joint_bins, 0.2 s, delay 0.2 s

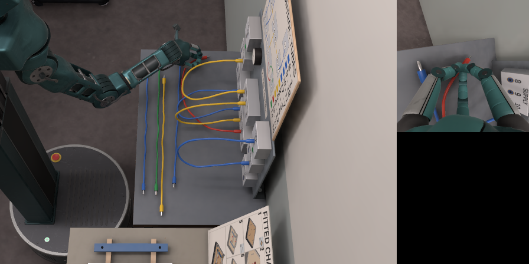R joints -32 23 80 31 -77 54, 548 339 858, 67 29 -69, 66 -65 37, 0, tips 0 -8 154, 3 2 153, -9 5 153. Torso joints 686. Base. Camera 426 -769 2428, 7 45 -89, 100 -3 6

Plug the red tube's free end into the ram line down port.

110 109 168 102 112 179 85 128 132 123 124 125 121 133 126 121 128 128 128 128
